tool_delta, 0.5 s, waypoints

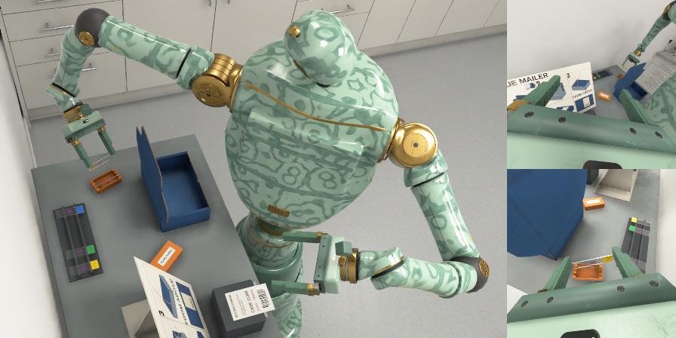R -247 1307 971, 53 60 -59, -61 -22 -77, 74. L 213 1019 534, -92 35 19, 23 7 97, 110. Base. Camera 1435, 12 80 59, 99 -15 0

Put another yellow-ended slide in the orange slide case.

R451477536497511534496 L500500500 B500500500
